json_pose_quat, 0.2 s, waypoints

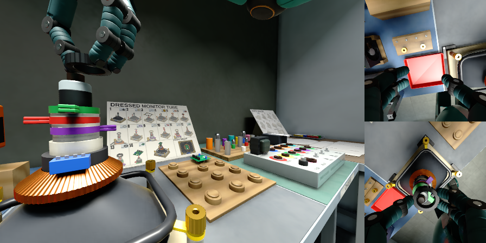R 347 83 268, 0 -1 -100, -36 -93 1, 35, tips 0 -26 145, 12 26 146, -12 26 147. L 346 333 228, 0 0 -100, 17 -99 0, 53, tips 0 36 145, 12 -34 146, -12 -35 147. Base. Head -7 2. Camera 183 -11 196, 99 -12 -4, -12 -99 0
{"right": {"position": [0.347, 0.083, 0.268], "rotation": [0.004, 0.983, -0.183, 0.002], "gripper": 0.035, "thumb": [0.000, -0.026, 0.145], "index": [0.012, 0.026, 0.146], "middle": [-0.012, 0.026, 0.147]}, "left": {"position": [0.346, 0.333, 0.228], "rotation": [0.000, -0.997, -0.083, 0.002], "gripper": 0.053, "thumb": [0.000, 0.036, 0.145], "index": [0.012, -0.034, 0.146], "middle": [-0.012, -0.035, 0.147]}, "base": [0.000, 0.000, 0.000], "head": [-0.121, 0.036]}

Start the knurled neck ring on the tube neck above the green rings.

{"right": {"position": [0.342, 0.094, 0.265], "rotation": [0.001, 0.983, -0.182, 0.003], "gripper": 0.021, "thumb": [0.000, -0.014, 0.142], "index": [0.012, 0.018, 0.145], "middle": [-0.012, 0.016, 0.144]}, "left": {"gripper": 0.054, "thumb": [0.000, 0.035, 0.145], "index": [0.012, -0.034, 0.147], "middle": [-0.012, -0.034, 0.147]}, "head": [-0.120, 0.037]}
